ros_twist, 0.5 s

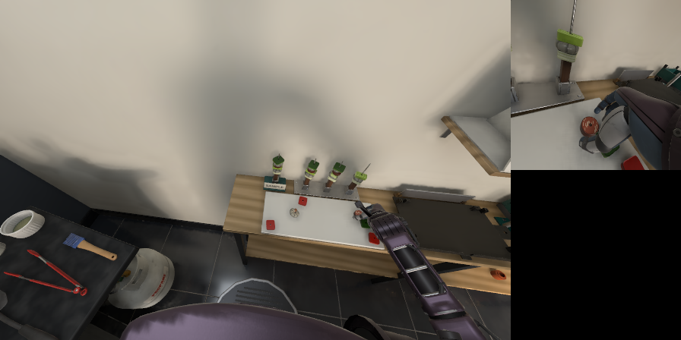R 452 -347 34, 27 20 -94, 64 -77 2, 30, tips 13 10 104, 13 69 105, 6 36 62, -9 34 55, -18 33 49. Base. Head 8 52. Camera 125 8 649, 61 9 -79, 14 -99 0

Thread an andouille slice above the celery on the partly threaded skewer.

twist: {linear: {x: 0.000, y: 0.000, z: -0.010}, angular: {x: 0.00, y: 0.00, z: 0.00}}
gripper: {position: 0.017}
thumb: {thumb_x: 0.000, thumb_y: 0.017, thumb_z: 0.000}
index: {index_x: 0.000, index_y: -0.019, index_z: 0.000}
middle: {middle_x: 0.000, middle_y: 0.000, middle_z: 0.000}
ring: {ring_x: 0.000, ring_y: 0.000, ring_z: 0.000}
little: {little_x: 0.001, little_y: -0.002, little_z: 0.003}
cmd_vel: {linear: {x: 0.000, y: 0.000}, angular: {z: 0.000}}
head: {pan: 0.00, tilt: 0.00}
